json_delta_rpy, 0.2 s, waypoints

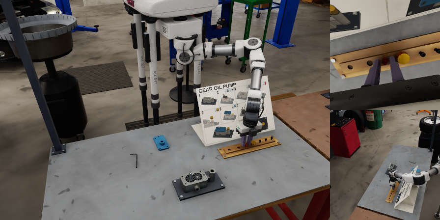R 728 97 36, -1 1 -100, 10 99 1, 23. Base. Camera 1452 -618 872, -78 31 -55, 39 92 -3

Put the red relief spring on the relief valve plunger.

{"arm": {"position": {"x": 0.1, "y": -0.1, "z": -0.1}, "grip": 0.17}, "base": {"forward": 0.0, "left": -0.1, "turn_left": 0.0}}
